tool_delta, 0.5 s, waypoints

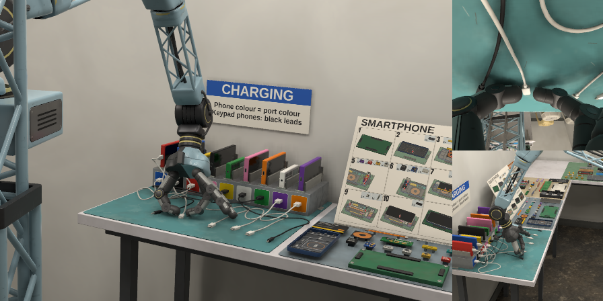R -87 488 1555, -4 89 -45, 96 -9 -28, 15, tips 0 -20 157, 30 125 156, 0 18 160, -30 125 157. Camera 495, 1 20 98, 100 -5 0

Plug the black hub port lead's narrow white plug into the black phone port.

R501500502500500500492t500504501i500500500m500495500r500501499
